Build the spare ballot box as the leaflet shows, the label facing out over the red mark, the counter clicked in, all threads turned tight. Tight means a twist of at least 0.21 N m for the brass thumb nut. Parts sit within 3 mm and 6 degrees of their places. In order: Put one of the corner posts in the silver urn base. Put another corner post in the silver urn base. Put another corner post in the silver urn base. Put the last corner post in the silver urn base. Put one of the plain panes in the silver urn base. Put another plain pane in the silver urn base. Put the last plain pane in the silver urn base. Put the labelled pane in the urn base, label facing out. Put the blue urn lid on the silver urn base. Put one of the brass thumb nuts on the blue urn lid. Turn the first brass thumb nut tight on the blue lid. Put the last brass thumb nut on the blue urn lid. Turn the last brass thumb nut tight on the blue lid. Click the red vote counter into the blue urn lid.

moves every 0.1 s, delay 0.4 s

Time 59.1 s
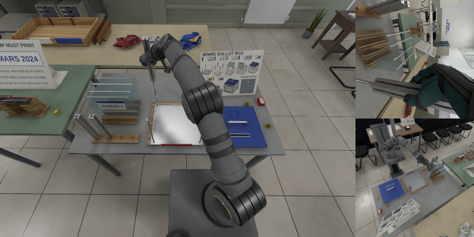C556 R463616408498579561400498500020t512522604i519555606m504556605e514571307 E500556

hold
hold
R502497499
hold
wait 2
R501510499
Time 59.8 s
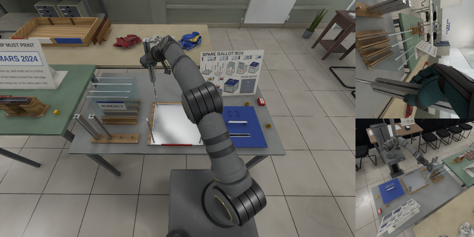C556 R464618408499579561400499500020t513522604i519555606m504556605e514572307 E500556

R501521499
R501536499e497507504
R501542500e497510506
R502547499e497512508
R502547499e500513510
R502547499499500500500
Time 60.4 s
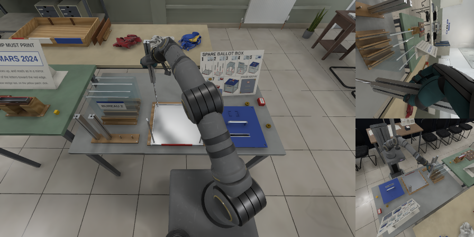C556 R464621407499579561400499500020t513522604i519555606m504556605e514572307 E500556

R501547499
R501548499
R501547499
R502545498
R502543498
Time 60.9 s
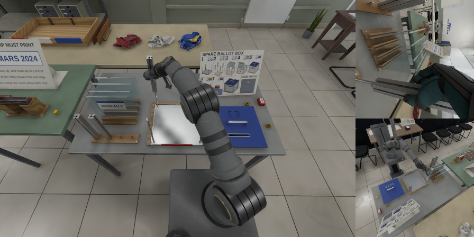C556 R464641407499579561400499500020t513522604i519555606m504556605e514577311 E500556

R502539498
R502535498
R502526498
R502519498
R502513498
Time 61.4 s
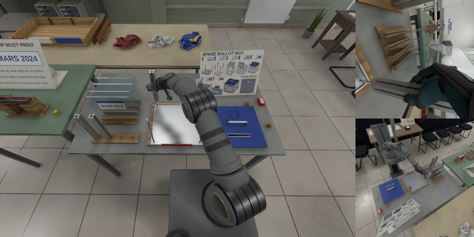C556 R464662407499580560400499500020t513523604i519555606m504556605e515586317 E500556

R501510498
R501508499
R500506500
R500503500
hold
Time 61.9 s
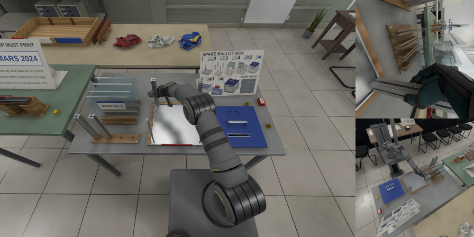C556 R464674407499580560400499500020t513523604i519555606m504556605e516594320 E500556

hold
R500500500t503519494i499488497m500493498
Rt501507498i500496499m500497499
Rt500499500i500501500m500501500
Ri500501500
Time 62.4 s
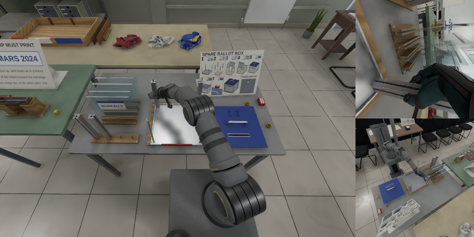C556 R464677408499580560400499500020t513523604i519555606m504556605e516597320 E500556

Rt500499500i500502500m500502500
Rt500499500i500502500m500503500
Rt500495500i500507499m500506500
R501499500t500491500i499509499m500509500
Rt500493500i499507499m500506500
Rt500496500m500502500
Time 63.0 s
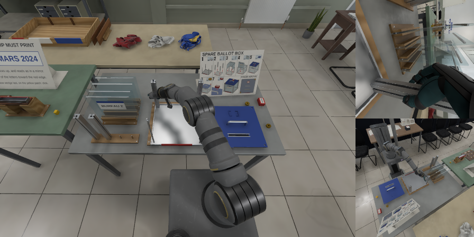C556 R463677408499580560400499500025t513520604i519558606m504558605e516597320 E500556

Rt500499500i499500500
hold
Rt500501500
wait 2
R501492491t500497500i500503500m499503500e499485496
R501483482
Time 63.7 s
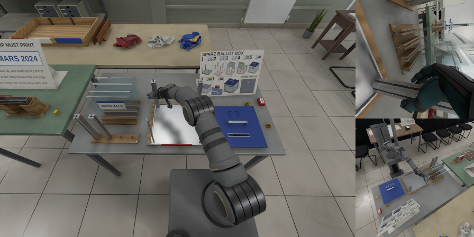C556 R464677408499580560400499500040t513513605i518566605m504565605e516597320 E500556

R500471471m500503500
R500463468
R500454472
R501446480
R501440489
R502437495499501499500
R508439499499503498500
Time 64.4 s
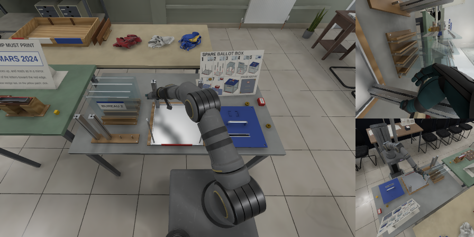C556 R464669400499580561400499500046t513510604i518568605m504569605e518584317 E500556

R515444501500506496500
R523454498498507494500
R527465495496507493500
R531479493495508493500
R534491494496509492500
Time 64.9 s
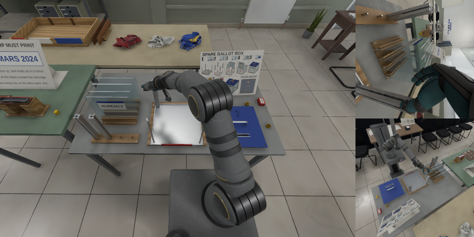C556 R464644394500580560400499501046t513510604i518568605m504569605e518567306 E500556

R535498495497510491500
R535500495498510490500
R534500495499511490500e492495486
R534499497501511489500
R535494507508513490500
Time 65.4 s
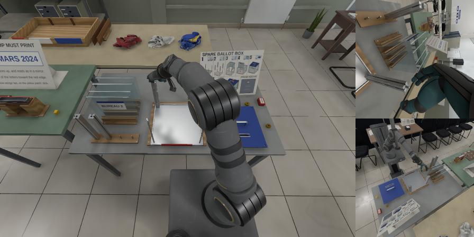C556 R476630393514582556401509512046t513510604i518568605m504569605e517560296 E500556

R535487519517514491500
R532479527524513493500
R527474527527511494500
R521470524527509495500
R517469521527506497500
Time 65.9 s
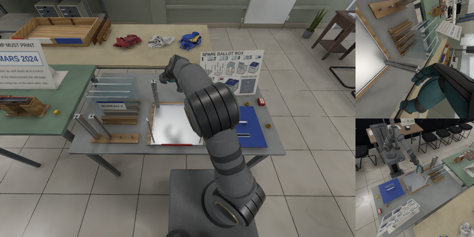C556 R492630391535577553407524528046t513510604i518568605m504569605e515557291 E500556

R511470517525503498500
R507472513522501500500
R502474509519499501500
R497477507517496502500
R492482504513494502500
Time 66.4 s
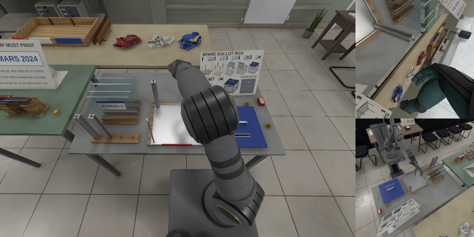C556 R503618403551550570415515551046t513510604i518568605m504569605e514556288 E500556

R487489502509492503500
R484493499505490504500
R482496498503489505500
R482498496501489505500
R481500495500489505500
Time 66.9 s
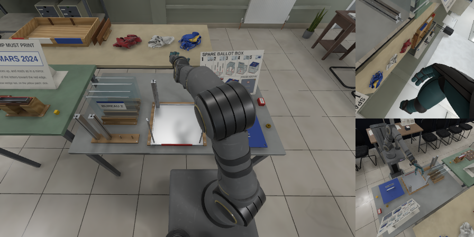C556 R504606407548529583414499551046t513510604i518568605m504569605e520554289 E500556

R481501494499488504500
R481503493498488504500
R482504492497488504500
R482506490495488504500
R483507489494489504500
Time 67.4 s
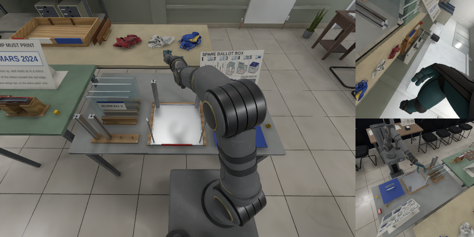C556 R495605407533528590408491537046t513510604i518568605m504569605e524553289 E500556

R484508488493489503500
R485510487493490502500
R486511487492490502500
R488512486491490501500
R490513486490491501500
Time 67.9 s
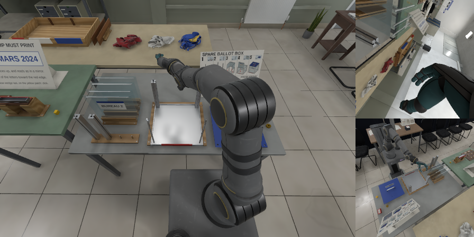C556 R486607403515534593403487520046t513510604i518568605m504569605e528553290 E500556

R491514485490492500500
R492514485489493500500
R494515485489493499500
R497515485489494498500
R499516485489495498500
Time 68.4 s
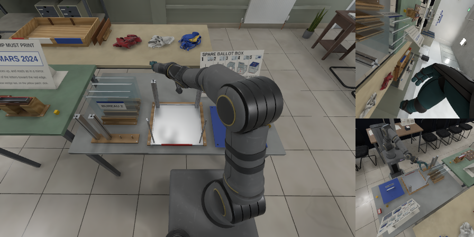C556 R479612396500545589401486507046t513510604i518568605m504569605e531553291 E500556

R500515485488496497500
R502515485488497496500
R503515485488498496500
R506516486489499495500
R507515487489499495500
